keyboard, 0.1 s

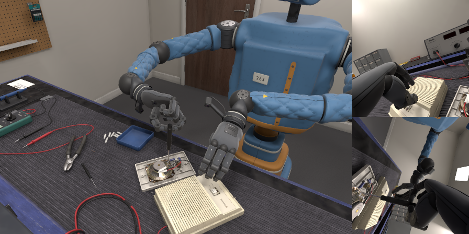R -20 396 531, 12 34 -93, 98 -19 6, 0, tips 17 38 107, 25 60 109, 6 45 63, -14 43 56. L 77 452 440, -42 84 -35, 16 45 88, 22, tips 17 -27 124, 25 -66 125, 6 -66 125, -14 -67 121. Camera 548, 0 55 83, 100 0 0

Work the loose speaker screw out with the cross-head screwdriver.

R> a1 r1 w3 k1 l1
